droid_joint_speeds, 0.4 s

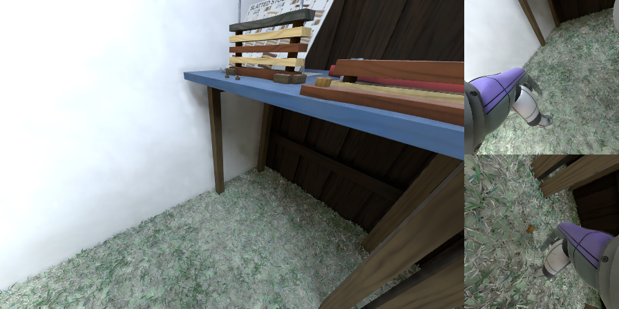R joints 14 10 -5 71 -49 -44 75, 176 -351 70, -39 -28 -88, 78 -61 -15, 24, tips 15 20 125, 15 74 125, 6 43 74, -10 40 66. L joints -1 84 -44 126 -58 -49 130, 239 304 303, 0 -9 -100, -100 0 0, 36, tips 15 -11 124, 15 -82 125, 6 -43 74, -10 -41 66. Torso joints 22. Base. Head 2 33. Camera 295 3 910, 84 3 -55, 4 -100 0

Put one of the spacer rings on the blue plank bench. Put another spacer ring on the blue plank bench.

[0.53, 0.09, -0.42, -0.47, -0.14, -0.26, 0.08, 0.75, 0.000, 0.000, 0.000, 0.000, 0.000, 0.000, 0.000, 0.000, 0.000, 0.000, 0.000, 0.000, 0.00, 0.00, 0.00, 0.00, 0.00, 0.00, 0.00, 0.62, 0.000, 0.000, 0.000, 0.000, 0.000, 0.000, 0.000, 0.000, 0.000, 0.000, 0.000, 0.000, 0.000, 0.000, 0.000, 0.000, 0.00, 0.00]
